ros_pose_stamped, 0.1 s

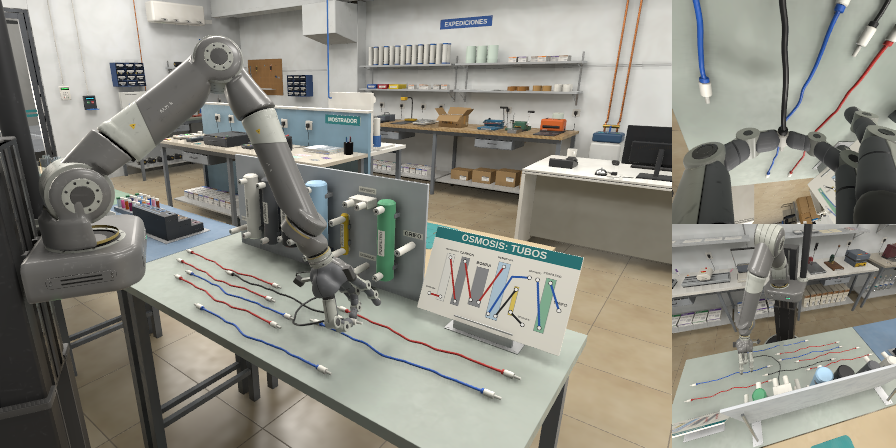R 614 -92 88, 38 -12 -92, 70 68 20, 6, tips 0 -17 158, 30 89 179, 0 12 160, -30 89 178. Base. Camera 232 -1011 670, 33 89 -31, 94 -35 -1
pose: {position: {x: 0.6141, y: -0.0915, z: 0.0879}, orientation: {x: 0.400, y: 0.894, z: 0.024, w: 0.201}}
gripper: {position: 0.0064}
thumb: {thumb_x: 0.0000, thumb_y: -0.0175, thumb_z: 0.1577}
index: {index_x: 0.0303, index_y: 0.0885, index_z: 0.1785}
middle: {middle_x: 0.0000, middle_y: 0.0122, middle_z: 0.1604}
ring: {ring_x: -0.0303, ring_y: 0.0894, ring_z: 0.1785}
base: {forward: 0.0000, left: 0.0000, turn_left: 0.000}

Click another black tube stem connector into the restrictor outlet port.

pose: {position: {x: 0.6067, y: -0.0430, z: 0.0895}, orientation: {x: 0.311, y: 0.922, z: 0.076, w: 0.218}}
gripper: {position: 0.0000}
thumb: {thumb_x: 0.0000, thumb_y: -0.0050, thumb_z: 0.1506}
index: {index_x: 0.0303, index_y: 0.0920, index_z: 0.1774}
middle: {middle_x: 0.0000, middle_y: -0.0083, middle_z: 0.1479}
ring: {ring_x: -0.0303, ring_y: 0.0922, ring_z: 0.1773}
base: {forward: 0.0001, left: 0.0000, turn_left: 0.000}
